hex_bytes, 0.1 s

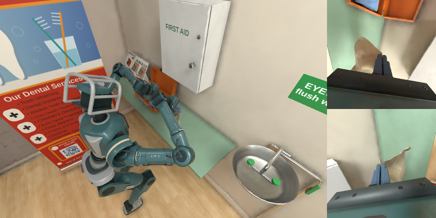R 70 648 675, 53 75 39, -55 66 -52, 2. L -43 651 821, 57 70 42, 57 -71 41, 2. Base. Camera 935, -3 69 73, 100 4 0

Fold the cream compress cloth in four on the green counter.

8088277F980E8027FEFFF8087EA7EA800800800FF8800800800
